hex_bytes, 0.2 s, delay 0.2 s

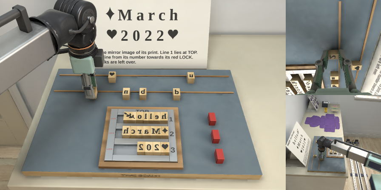R -150 531 541, 0 100 0, 2 0 100, 27. Camera 584, -1 72 70, 100 1 0

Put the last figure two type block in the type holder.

6E1634775800800800CFA
